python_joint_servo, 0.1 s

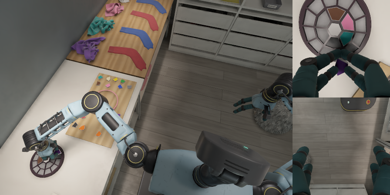R joints 105 52 -72 107 -71 115 150, 412 -212 1091, 0 0 -100, 0 100 0, 112, tips 19 -66 131, 19 66 131, -19 66 131, -19 -66 131. L joints 105 52 94 90 -98 -70 68, 0 699 858, -4 8 -100, 88 47 0, 0, tips 19 4 129, 19 -6 129, -19 -13 130, -19 14 130. Torso joints 630. Base. Camera -54 178 1791, 49 12 -86, 28 -96 2
right.servo_j([1.828, 0.908, -1.259, 1.860, -1.245, 2.005, 2.621])
right.gripper.move(0.112)
right.move_thumb(0.019, -0.066, 0.131)
right.move_index(0.019, 0.066, 0.131)
right.move_middle(-0.019, 0.066, 0.131)
right.move_ring(-0.019, -0.066, 0.131)
left.servo_j([1.832, 0.902, 1.639, 1.562, -1.703, -1.219, 1.179])
left.gripper.move(0.000)
left.move_thumb(0.019, 0.004, 0.129)
left.move_index(0.019, -0.006, 0.129)
left.move_middle(-0.019, -0.013, 0.130)
left.move_ring(-0.019, 0.014, 0.130)
torso.move(0.630)
base.move(0.000, 0.000, 0.000)

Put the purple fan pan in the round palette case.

right.servo_j([1.828, 0.907, -1.260, 1.859, -1.247, 2.006, 2.619])
left.servo_j([1.784, 1.109, 1.655, 1.362, -1.714, -1.214, 1.507])
left.move_thumb(0.019, -0.009, 0.122)
left.move_index(0.019, 0.015, 0.117)
left.move_middle(-0.019, 0.009, 0.118)
left.move_ring(-0.019, -0.008, 0.119)
